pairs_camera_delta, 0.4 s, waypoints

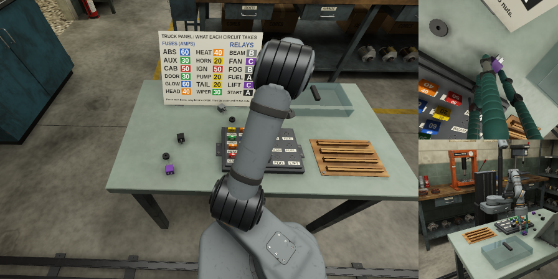R 220 -84 836, 3 38 92, 12 -92 38, 45. Base. Head 2 54. Camera 646, 0 -59 -81

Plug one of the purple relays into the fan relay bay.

position x=+0 y=+0 z=+2 rotation rx=+0.0 ry=-0.3 rz=-0.4 grip=-16 | base forward=+0 left=+0 turn_left=+0.0 | head pan=-0.1 tilt=+0.0
